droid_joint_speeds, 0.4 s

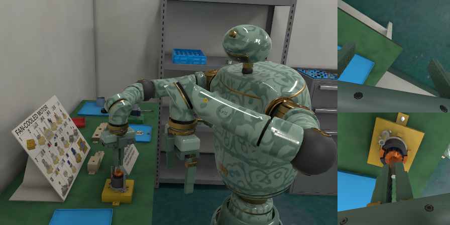R joints 96 16 -83 79 -137 116 104, 564 -59 134, 0 -2 -100, -98 -18 0, 7. L joints 117 58 -86 108 148 -129 98, 480 287 269, 0 0 -100, 0 100 0, 110. Torso joints 233. Base. Camera 757 899 672, -34 -88 -33, -94 35 5

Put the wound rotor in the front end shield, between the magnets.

[-0.04, 0.00, -0.01, 0.00, -0.02, -0.04, 0.02, 1.00, 0.00, 0.00, 0.00, 0.00, 0.00, 0.00, 0.00, 0.00, 0.000, 0.000, 0.000, 0.000]
